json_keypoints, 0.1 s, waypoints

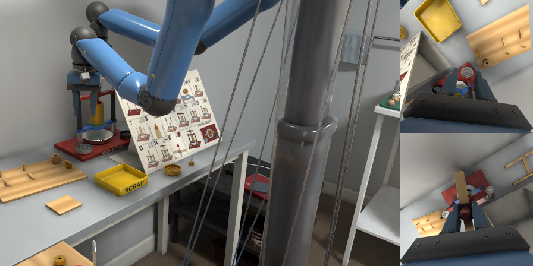R 627 81 259, 20 -7 -98, -33 -94 0, 29. L 507 218 195, 4 0 -100, 71 71 3, 39. Base. Camera -467 909 595, 56 -74 -37, -78 -62 6
{"right": {"points": [603.2, 89.7, 376.6, 634.8, 104.2, 259.2, 618.7, 58.3, 259.3]}, "left": {"points": [502.0, 216.9, 314.8, 527.9, 238.3, 195.9, 486.3, 196.7, 193.9]}, "base": [0.0, 0.0, 0.000]}

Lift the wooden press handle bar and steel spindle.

{"right": {"points": [601.5, 88.6, 376.6, 629.7, 90.6, 259.6, 623.1, 71.7, 259.4]}, "left": {"points": [501.6, 217.6, 315.0, 527.6, 238.9, 196.1, 486.0, 197.4, 194.1]}, "base": [0.3, 0.1, 0.000]}
